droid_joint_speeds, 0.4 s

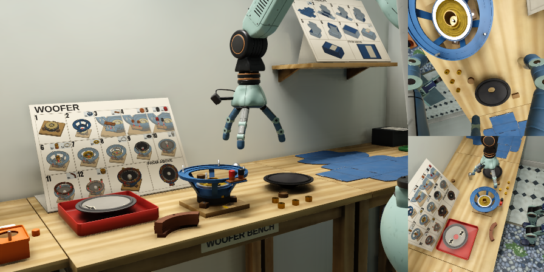R joints -2 26 104 0 42 57, 475 20 155, 0 0 -100, 57 -82 0, 142, tips 0 -92 141, 78 45 141, -78 44 141. Torso joints 280. Base. Camera -349 746 321, 81 -57 -14, -58 -82 -3

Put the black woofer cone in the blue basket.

[0.52, 0.07, -0.06, 0.10, -0.03, -0.36, 0.00, 0.000, 0.008, 0.005, -0.004, -0.002, 0.004, -0.001, 0.003, 0.001, 0.000, 0.000, 0.000, 0.000]
